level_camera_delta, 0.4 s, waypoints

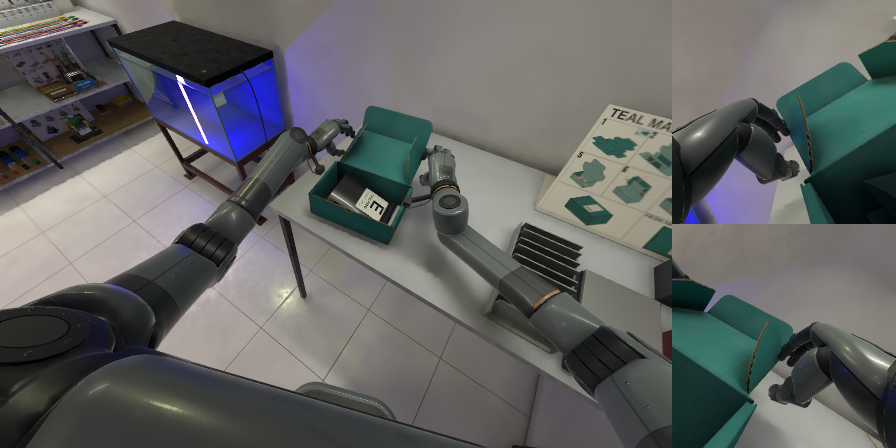R 257 494 585, 0 67 74, 19 -73 66, 40, tips 17 18 123, 26 74 125, 6 75 124, -15 76 121. L 30 496 705, 54 69 48, -41 71 -57, 40, tips 17 -18 123, 26 -75 125, 6 -75 124, -15 -75 121. Base. Camera 1378, 0 79 61, 100 0 0

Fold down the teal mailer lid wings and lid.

R498493497494500503502t500500500i500501500m500499500r500500500 L498493496495500502501t500500500i500500500m500500500r500500500 B500500500
